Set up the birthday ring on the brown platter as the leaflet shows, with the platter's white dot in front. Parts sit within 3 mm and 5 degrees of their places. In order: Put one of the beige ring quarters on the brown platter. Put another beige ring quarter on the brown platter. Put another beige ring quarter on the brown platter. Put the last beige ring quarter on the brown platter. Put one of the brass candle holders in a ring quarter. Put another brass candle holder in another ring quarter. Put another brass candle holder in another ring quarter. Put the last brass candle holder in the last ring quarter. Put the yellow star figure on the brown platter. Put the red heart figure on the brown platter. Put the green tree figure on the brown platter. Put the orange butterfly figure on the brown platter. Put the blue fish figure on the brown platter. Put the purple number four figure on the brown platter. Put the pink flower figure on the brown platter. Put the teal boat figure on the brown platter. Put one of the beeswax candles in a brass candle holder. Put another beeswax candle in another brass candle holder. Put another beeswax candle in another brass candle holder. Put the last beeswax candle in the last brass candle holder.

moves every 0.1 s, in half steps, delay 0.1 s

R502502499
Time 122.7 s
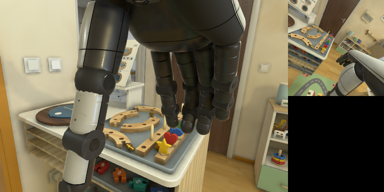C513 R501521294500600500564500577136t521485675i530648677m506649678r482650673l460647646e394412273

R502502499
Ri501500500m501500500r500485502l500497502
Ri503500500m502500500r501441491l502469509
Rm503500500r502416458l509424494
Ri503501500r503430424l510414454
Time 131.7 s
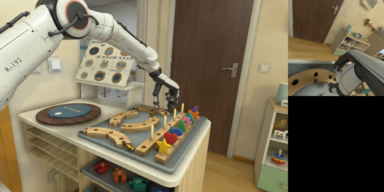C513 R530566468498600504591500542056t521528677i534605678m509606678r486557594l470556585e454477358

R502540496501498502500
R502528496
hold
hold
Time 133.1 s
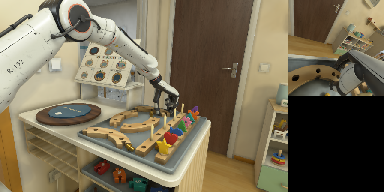C513 R530573467497600505590500543043t521536676i534600678m509601677r486557590l470556581e455478359

R496472491r500501496l501501497
R488454477m500480494r500501496l500501497
R474442454m500481494r500501496l500501497
R462440434
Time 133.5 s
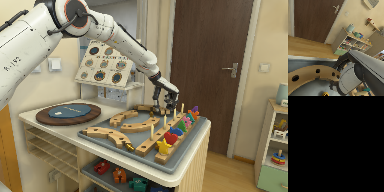C513 R529567465498600505590500543043t521536676i534599678m509599677r486558585l470557577e453475356

R457454423i497479495r499501497l500501497
R457474423
R460492430r499502498l500501498
R462498444
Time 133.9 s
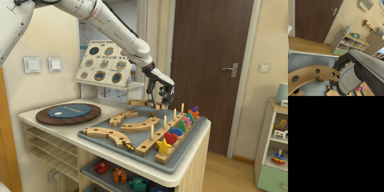C513 R518557448498600506590499543043t521535676i534599678m509599677r486558581l469559573e442458339

R446500455
R419500467r500502498
R398500482500500503500
R392500501
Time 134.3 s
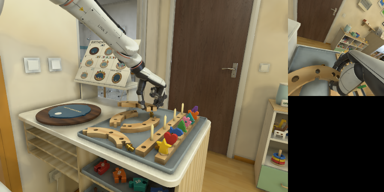C513 R504556440498600506590499543043t521535676i534599678m509599677r486561580l469559573e434453330

R394500517500500503500
R395498529
R394500534501500504500
R396498540
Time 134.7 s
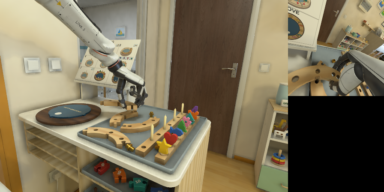C513 R483556443498600506591499542043t521535676i534599678m509599677r486561579l469559572e428452329

R397498542
R399498541502500503500
R400500543
R403500543
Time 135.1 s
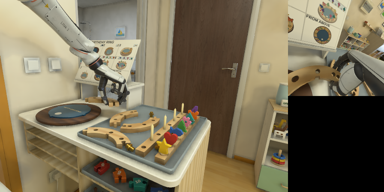C513 R458555454498600508591499542043t521535676i534599678m509599677r486561579l469559572e422453334

R404504547501498504500
R410510550502498503500
R428520557
R451532565502500503500
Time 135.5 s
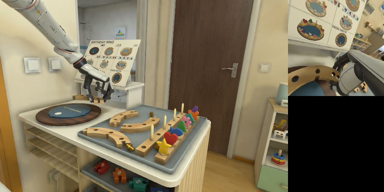C513 R437557465498600508591499542043t521535676i534599678m509599677r486561579l469559572e417458345

R473538559
R495534538
R507522517t505540486
hold
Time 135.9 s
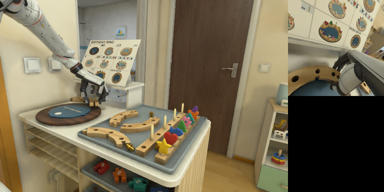C513 R432564476497600507591500542043t521535676i534599678m509599677r486561579l469559572e415464354

hold
hold
R503500498
hold
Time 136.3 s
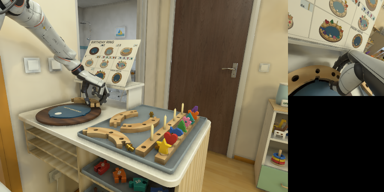C513 R433565477496600508591500542043t522536676i534599678m509599677r486561579l469559572e416465354

R502500496503500500500
R501498494504498502500
R501496494
R503496493503498500500
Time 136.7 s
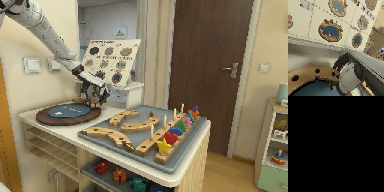C513 R433565477496599510590500543043t522536676i534599678m509599677r486561579l469559572e416464353

R501502492504498499500
R503506493
R500508497
R500510497
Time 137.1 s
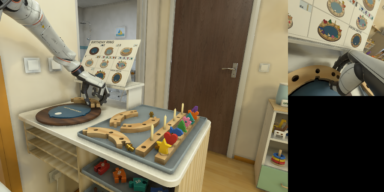C513 R433565476496599512590498544043t522536676i534599678m509599677r486561579l469559572e416463352

R500510497
R502510496
R502510496
R500506497
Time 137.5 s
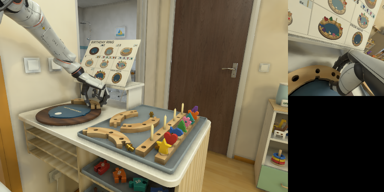C513 R433568476496599511590499544043t522536676i534599678m509599677r486561579l469559572e416463353

hold
hold
Rt502521495i499489498m499490498
Rt500499500i500499500m500499500
Ri500501500m500501500
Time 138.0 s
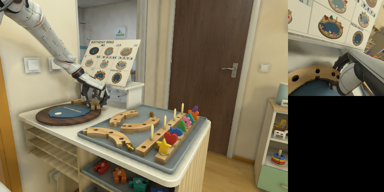C513 R433568476496599511590499544043t522536676i534600678m509600678r486561579l469559572e416464353

Rt500498500i500501500
Rt500499500i500502500m500502500
Rt500497500i500502500m500502500
Rt500492500i500505499m500506499r500498505l501498504
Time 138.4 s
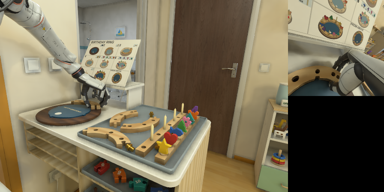C513 R433568476496599511590499544047t522534676i534602679m509602678r486561579l469559572e416464353

Rt500491500l500498504
Rt500492501i500501500m500503500r500497510l501498508
Rt500494501m500499501l501499506
R500492497m500497501r500500505l500500504
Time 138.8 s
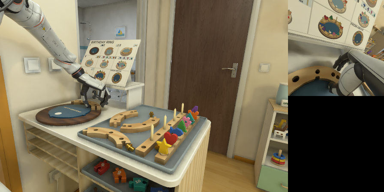C513 R433568476496599512590499544058t521528676i534607678m509608677r486559585l469557577e416464353

R500472497r500500503l500500502
R506454488500496500500t500501500m500499500r500500503l500500502
R513446471499490498500t500504500
R525456445497484500500r500499502l501500502
